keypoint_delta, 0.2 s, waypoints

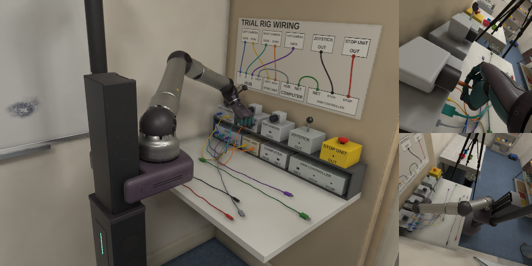R 252 530 1445, 15 98 12, 62 0 -79, 0, tips 17 37 106, 18 57 108, 6 45 62, -10 43 55, -22 42 50. Base. Camera 683, 1 36 93, 100 -4 0

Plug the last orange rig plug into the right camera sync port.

R496502497501499506506500499t503516489i504483488m500500500r500500500l500500500
